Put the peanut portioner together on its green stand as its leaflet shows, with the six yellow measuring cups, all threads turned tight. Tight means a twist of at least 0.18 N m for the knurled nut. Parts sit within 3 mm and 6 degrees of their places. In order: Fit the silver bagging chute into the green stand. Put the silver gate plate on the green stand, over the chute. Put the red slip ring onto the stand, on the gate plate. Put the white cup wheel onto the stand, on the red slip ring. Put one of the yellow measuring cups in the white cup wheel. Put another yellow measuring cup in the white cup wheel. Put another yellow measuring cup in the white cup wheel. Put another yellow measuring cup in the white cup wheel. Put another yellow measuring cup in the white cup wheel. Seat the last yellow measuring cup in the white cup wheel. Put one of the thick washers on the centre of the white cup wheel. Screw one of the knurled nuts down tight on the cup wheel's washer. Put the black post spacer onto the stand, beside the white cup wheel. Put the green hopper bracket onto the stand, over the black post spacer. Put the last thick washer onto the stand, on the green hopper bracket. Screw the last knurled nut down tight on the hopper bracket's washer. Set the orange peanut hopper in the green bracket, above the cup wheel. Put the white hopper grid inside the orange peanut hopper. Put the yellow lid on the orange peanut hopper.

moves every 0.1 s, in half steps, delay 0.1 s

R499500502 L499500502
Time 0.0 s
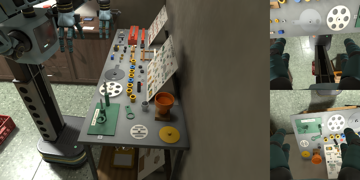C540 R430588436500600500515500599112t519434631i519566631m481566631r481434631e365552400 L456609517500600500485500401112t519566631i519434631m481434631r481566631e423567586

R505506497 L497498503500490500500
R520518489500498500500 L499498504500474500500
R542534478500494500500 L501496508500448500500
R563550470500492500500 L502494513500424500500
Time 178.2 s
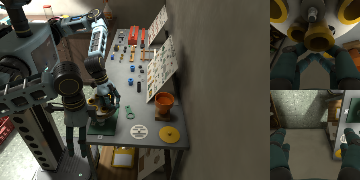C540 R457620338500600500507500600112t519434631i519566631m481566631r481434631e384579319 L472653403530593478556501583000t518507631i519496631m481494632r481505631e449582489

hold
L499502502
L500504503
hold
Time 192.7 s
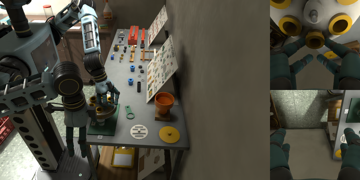C540 R457620338500600500507500600112t519434631i519566631m481566631r481434631e384579319 L470651404528594480557501582032t518524631i519476631m481488627r481512627e436561480

hold
hold
L497502503
L497508503500498500500
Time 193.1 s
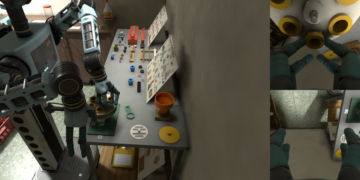C540 R457620338500600500507500600112t519434631i519566631m481566631r481434631e384579319 L470651404528594479557501582032t518524631i519476631m481488627r481512627e436561480

L497512503
L499512502500496500500
L499508502
hold
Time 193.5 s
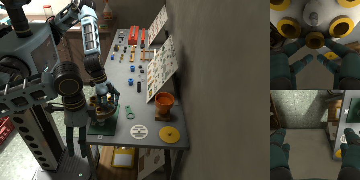C540 R457620338500600500507500600112t519434631i519566631m481566631r481434631e384579319 L470652404529594480556501583032t518524631i519476631m481488627r481512627e436562479

L497500503500500500500
L497500503
hold
hold
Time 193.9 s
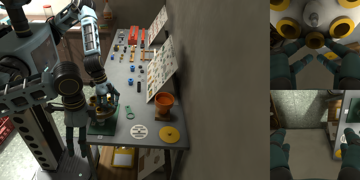C540 R457620338500600500507500600112t519434631i519566631m481566631r481434631e384579319 L470653404529594480555501583032t518524631i519476631m481488627r481512627e436562479

hold
Lt500493498i500511497
Lt500498499i500504499
Lt500501500i500499500m500499500r500501500
Lt500503500i500497500m500497500r500503500
Lt500505500i500495500m500494500r500506500
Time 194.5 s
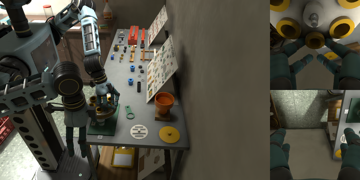C540 R457620338500600500507500600112t519434631i519566631m481566631r481434631e384579319 L470653404528594480555501583034t518525631i519475631m481488627r481512628e436562479

Lt500506500i500494500m500488502r500513502
Lt500505500m500487503r500513503
Lt501504500i500498500m500489503r500511503
L499496502m500493502
